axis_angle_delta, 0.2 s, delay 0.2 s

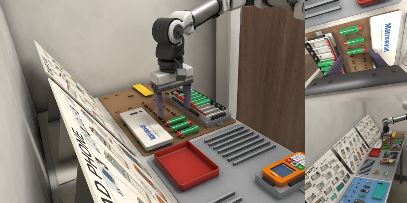R 629 -128 53, 0 0 -100, 90 43 -1, 77. Base. Camera 670 556 405, 3 -90 -43, -99 2 -10

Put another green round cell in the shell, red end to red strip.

position: 0.1 -0.2 -2.3; rotation: 0.49 -0.26 -0.83 0.9
base: 0.0 0.0 0.0
